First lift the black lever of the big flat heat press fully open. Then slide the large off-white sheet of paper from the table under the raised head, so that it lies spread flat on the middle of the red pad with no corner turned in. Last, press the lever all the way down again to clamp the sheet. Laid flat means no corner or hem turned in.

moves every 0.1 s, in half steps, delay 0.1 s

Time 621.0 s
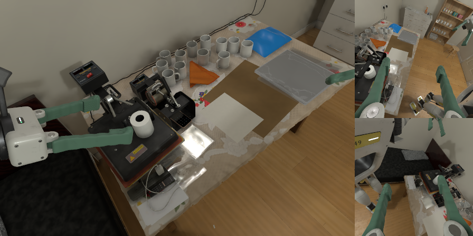C553 R570586311415551487461456581124e688584280 L458579314569550553566486427124e380594223

hold
R501506503 L499506502
R500518504498500499500e501522509 L500518504498500499500e508498479
R500534504497500501500e502544518 L500530504e514504469
R501546503e503558520 L501542503497500501500e517516466
R502546501500500500500e506558519 L502548501e520526465
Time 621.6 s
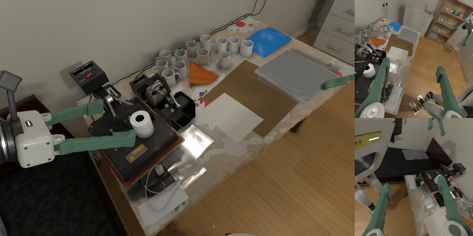C553 R570593312415550486462457582124e689592283 L458586315568551552567485427124e382595218

R501548498e503558520 L500548500e520534471
R499542497e502556518 L498542499e517538477
R498540499e502552518 L499540497e515538482
R498540499e501550515 L501540498e514540486
R500538500e501550513 L500540500e513540488
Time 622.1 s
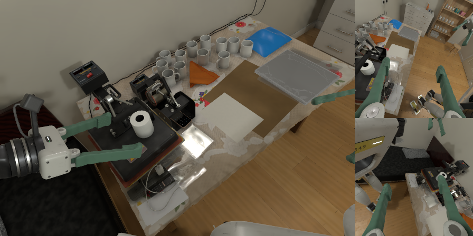C553 R570605312415551486462457582124e690607287 L458598314568551552567485427124e386605212

R500540500e501550513 L500540500e513540488
R501542498e499552513 L501542498e513542488
R499542497e499554513 L499544497e513544488
R499542497e500552511 L499544497e511544487
R498544499e500550511 L500542500503500499500e511544487
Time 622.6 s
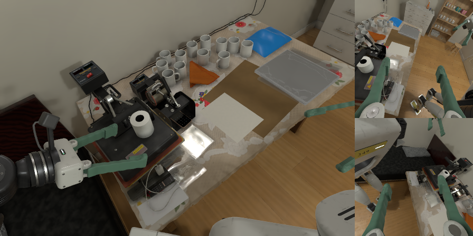C553 R570616311415551487462457582124e690621291 L458610314568551552567485427124e390616209

R500540500502500501500e498546510 L500540500e511540489
R501534498e499540508 L500534500e510532491
R501532498e499538508 L499534497e512528490
R501528498e498534510 L499530497e510528491
R499518497e496524509 L501518498e508522495
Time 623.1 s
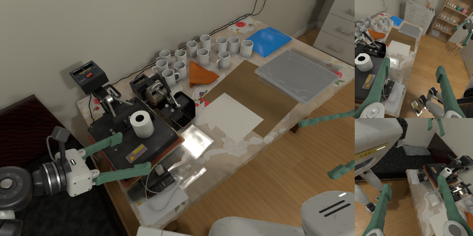C553 R570626311415551487462457582124e690632293 L458619314569550553567486427124e393625206

Re498510506 L500506500e504508495
Le501500498
hold
hold
hold
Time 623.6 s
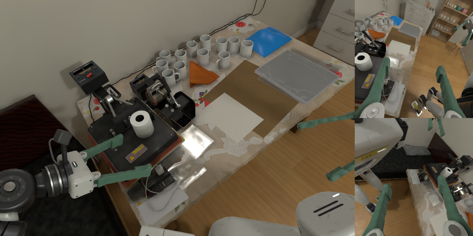C553 R570626311415551487462457582124e689633294 L458620314569550553567486427124e393626205

L493508512495492490500
L489512524488482481495
L485514528485476477500
L485516528485476477493
L485516528485476477500
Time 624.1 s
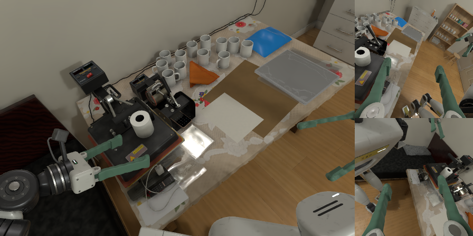C553 R570626311415551487462457582124e689633294 L455623319568545558573468439117e393630206

L487514529485476477497
L485514528485476477500
L485514528486476475500
L485514528486476475500
L485514528487476478495
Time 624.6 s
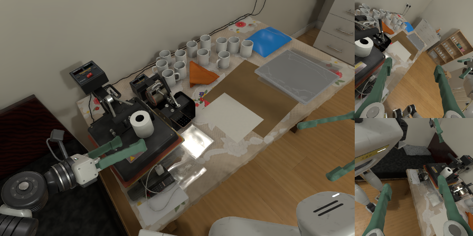C553 R570626311415551487462457582124e689633294 L451626327564539567574444462114e392634206

L484516530487476478500
L484516530485476477500
L485514528485478477500
L485514528485478477495
L485516528485476477500
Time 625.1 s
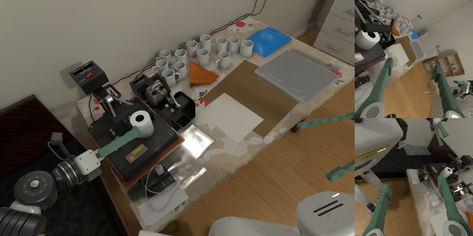C553 R570626311415551487462457582124e689633294 L447630335557535574565426485104e392635207

L485516528485476477500
L485514528485476477500
L485514528485476477496
L485516528485476477500
L485516528487476478497
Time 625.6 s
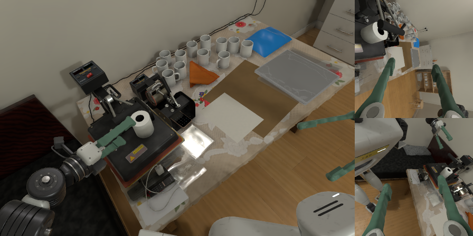C553 R570626311415551487462457582124e689633294 L443634343547535581548413510100e390633210

L485516528487476478500e491498518
L486516527485476477500e490498522
L484516526485476477500e491492522
L483516528485478477495
L485514528486478475500
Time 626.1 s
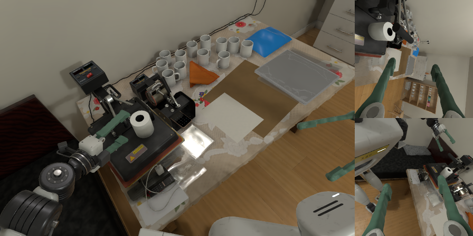C553 R570626311415551487462457582124e689633294 L439638350537537585525408530092e388632215

L485516528485476477500
L485516528485476477500
L485516528485476477495
L485516528485476477500
L484516526485476477500
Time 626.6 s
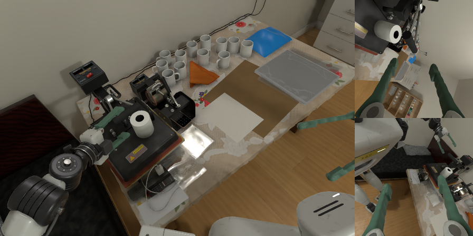C553 R570626311415551487462457582124e689633294 L435643358528542586496411545087e385627223

L484516526485476477500
L486516527485478477495
L485516528485478477500
L485516528485476477500
L486518527485476477500e490498548
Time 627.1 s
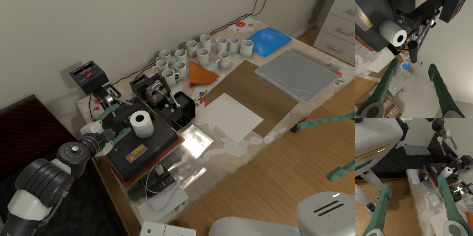C553 R570627311415551487462457582124e689633293 L431647365519549585467422553082e383624234

L486516525487478478500
L492510516492486486500
L496502505497494497497
hold
hold
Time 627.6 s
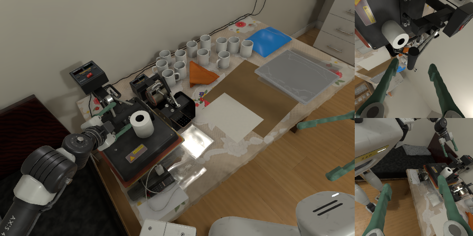C553 R570626311415551487462457582124e689633294 L429649368515553584454429553082e382624241

hold
hold
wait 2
L507520520502500501474
L512538541502500501465
L513542550503500503500
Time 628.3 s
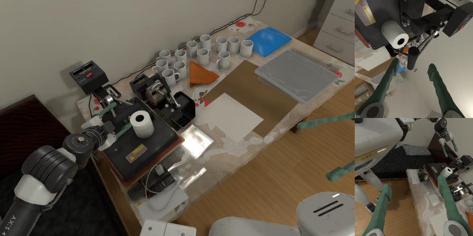C553 R570626311415551487462457582124e689633294 L430652371515552584454429553079e381625245

L511534545505500504500
L507518526
hold
L501500498
L500500500500500500473
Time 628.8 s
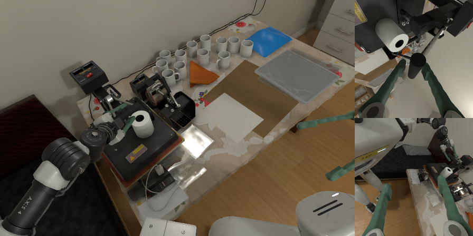C553 R570626311415551487462457582124e689633294 L432657379514551585455427551044e381626250

hold
hold
hold
hold
hold
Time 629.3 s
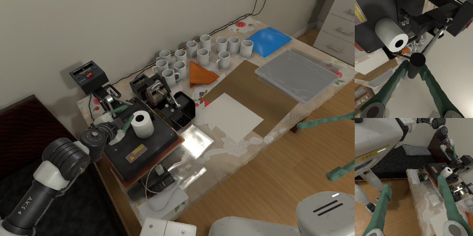C553 R570627311415551487462457582124e689634294 L432657379514551585455427551026e381626250

L498494499
L489462511501500503500
L477424526503500503500
L463388542508498501500
L448360557517492500500
L435372569519490501500
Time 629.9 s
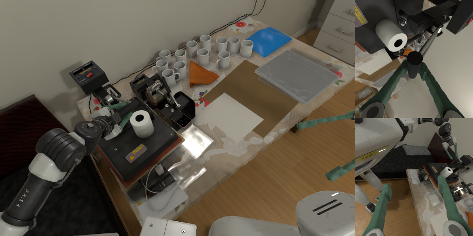C553 R570626311415550487462457582124e689633294 L430647382516554583459427555027e381627260

R496502505501500498500 L433402575514494503500
L428418582514496503500
L425430585513496505500
L422440588513494505500
L422450588513494505500e522510571
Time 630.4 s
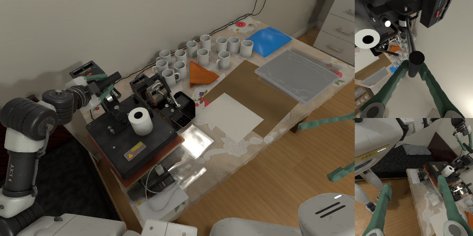C553 R570626310415551487462456581124e689633294 L416626397514549586460423551027e384632281

L425462585513494505500e521502557
Re503498499 L430470578e518498548
L442478563509494504500
L456480548
L468480533508492501500
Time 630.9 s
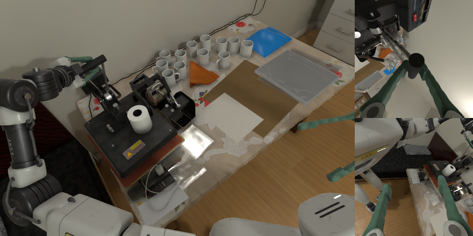C553 R571626310415551487462456581124e689632293 L403621412514547587464421549026e388632293

hold
hold
hold
hold
hold
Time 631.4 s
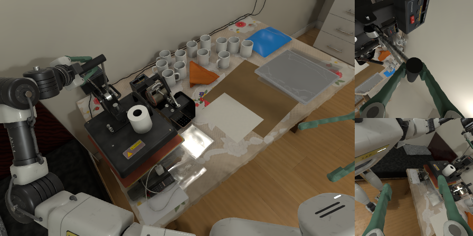C553 R571626310415551487462456581124e689632293 L402622414512547588465420548023e388633292

hold
L492482505508492497534
L504490495
L507492492504496495500
L508496486
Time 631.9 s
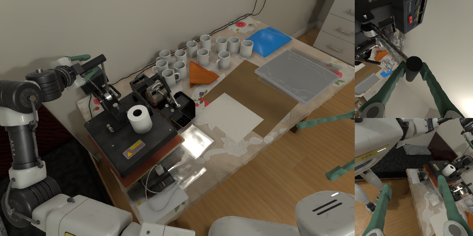C553 R570626311415551487461457581124e689633293 L402621413510544589462419544045e387633289

L501480458
R501504503497500501500 L499468425500502500500
R506526513489506507500 L509470416500506504500
R515548523479512509496 L528480427500512511500
R522562532472514511500 L555496446500520517500
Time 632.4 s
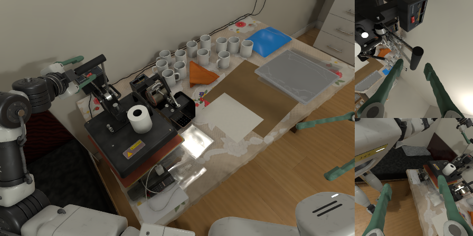C553 R571632313413547487466462586124e692640291 L405615397512543589466417545057e383631278

R524562537470514512494 L573510461500526522500
R521564536470514512500 L580518469502530524500
R518562532472514511500 L583520467501530526500
R520562531472516511500 L585522472501530526500
R522562532472516511495 L591528481502530524500
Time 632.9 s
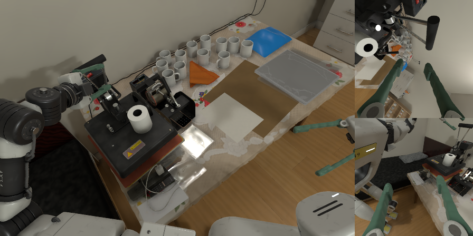C553 R577649322407534488481484597118e696657282 L425619387523546586497412548057e382630273

R521562534472514513500 L591534492502530522500
R519562535472514513500 L588538499502528522500
R520562533472514511500 L588542506500526522500
R520562533472516511496 L592546511500524522500
R521562534470516510500 L597548515502526522500e522512562
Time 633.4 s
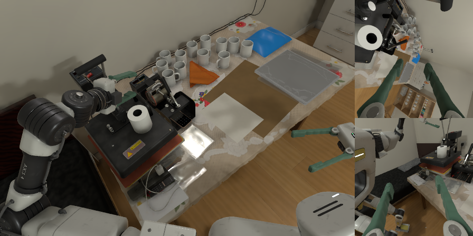C553 R583665331402520493495509599109e697671273 L450629387533551580527414543057e385633283

R521562534472514511500 L598550518502526522500e523512564
R520562533472514511500 L597550515502526522500e529510571
R519564535472516511496 L597552515502526522500e534508573
R521562534472516511500 L599550516502524522500e536500569
R521562534472516513500 L597550515500524522500e537494565
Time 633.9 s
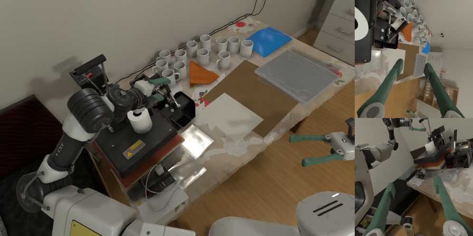C553 R588682340400509502505535594105e696681267 L476643392540557572553422532057e393634302

R520562533472514513500 L595550515500524522500e539490562
R520562533470514510496 L590550517503524520500e545496562
R521562534470516510500 L586552516503524520500e544496558
R521564534472516511500 L582558514502526522500e548490555
R521562536472516511500 L577556516502526522500e548496553
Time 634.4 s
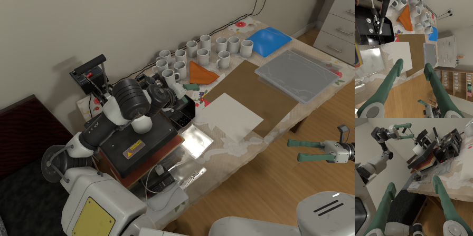C553 R594699349401500514512559580101e691690263 L500657396543564563574434516057e405632318

R521562536472514511496 L575558518502526522500
R521564534472514511500 L568566517502526522500
R521564536472516511500 L566568519502526522500
R520564533470516510500 L562570517502526522500
R521564534470516510495 L558572518503526525497
